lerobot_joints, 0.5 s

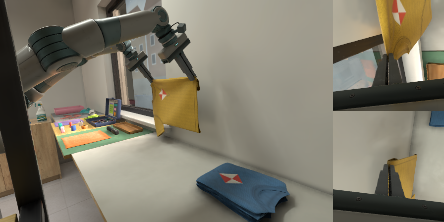R joints 117 36 -99 51 -81 71 -83, 873 -386 367, 60 10 -79, -78 -10 -61, 3. L joints 128 0 -118 58 -78 72 -28, 819 -1 370, 61 11 -79, -78 -10 -62, 4. Torso joints 639. Base. Camera 478 -1025 353, 38 91 -17, 92 -39 -6
{"right_j1.pos": 117.4, "right_j2.pos": 35.8, "right_j3.pos": -99.2, "right_j4.pos": 50.8, "right_j5.pos": -80.8, "right_j6.pos": 71.5, "right_j7.pos": -82.5, "right_grip.pos": 3, "left_j1.pos": 128.3, "left_j2.pos": 0.1, "left_j3.pos": -117.5, "left_j4.pos": 58.3, "left_j5.pos": -78.3, "left_j6.pos": 72.1, "left_j7.pos": -27.7, "left_grip.pos": 3, "t1.pos": 638.5, "forward.pos": 0.0, "left.pos": 0.0, "turn_left.pos": 0.0}

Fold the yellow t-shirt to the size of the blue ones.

{"right_j1.pos": 117.9, "right_j2.pos": 38.7, "right_j3.pos": -101.9, "right_j4.pos": 59.6, "right_j5.pos": -81.7, "right_j6.pos": 68.3, "right_j7.pos": -76.8, "right_grip.pos": 2, "left_j1.pos": 129.0, "left_j2.pos": 3.1, "left_j3.pos": -118.7, "left_j4.pos": 66.3, "left_j5.pos": -80.3, "left_j6.pos": 69.8, "left_j7.pos": -22.8, "left_grip.pos": 1, "t1.pos": 638.4, "forward.pos": 0.0, "left.pos": 0.0, "turn_left.pos": 0.0}
